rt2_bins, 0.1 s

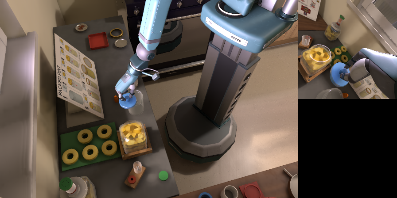R 577 -82 1005, -1 0 -100, 98 -18 -1, 8, tips 15 30 124, 16 61 125, 7 45 62. Base. Camera 868 432 1828, -36 -44 -82, -76 65 -2

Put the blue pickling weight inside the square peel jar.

0 137 149 130 129 128 137 255 128 128 128 128 128 128 128 128 128 128 128 128
